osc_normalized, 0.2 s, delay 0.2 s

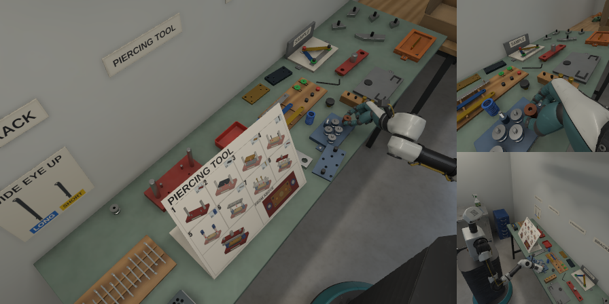R 502 -443 53, 67 23 -71, 32 -95 0, 10, tips 15 29 124, 15 65 126, 6 44 66, -10 40 59, -21 39 53. Base. Camera 397 401 917, 35 -46 -82, -82 -58 -2

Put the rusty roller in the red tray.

[0.047, -0.034, 0.085, -0.051, 0.022, 0.149, 1.00, 0.000, 0.000, 0.000, 0.000, 0.000, 0.000, 0.000, 0.004, -0.010, 0.001, 0.007, -0.006, -0.003, 0.007, -0.005, 0.000, 0.000, 0.000]
